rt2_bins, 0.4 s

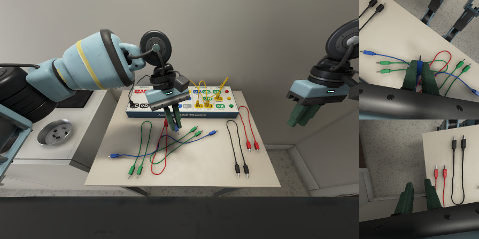R 415 -350 958, -29 -3 -96, -9 100 -1, 22. L 415 13 938, -45 -21 -87, -40 92 -1, 11. Base. Head 0 54. Camera 200 0 1264, 59 0 -81, 0 -100 0

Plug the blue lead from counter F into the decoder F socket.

0 128 128 128 128 128 128 205 145 119 185 146 87 90 255 128 128 128 128 128
